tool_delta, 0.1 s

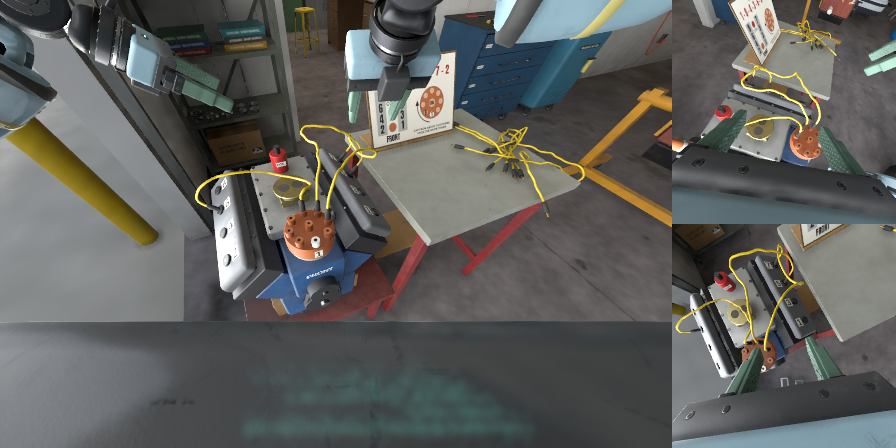R 64 186 390, -5 90 44, 99 0 12, 60. L -218 175 446, 67 63 39, 50 1 -86, 100. Base. Head 0 52. Camera 1416, 0 79 62, 100 0 0

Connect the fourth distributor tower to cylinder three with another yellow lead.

R500501500 L500500500 B512475494
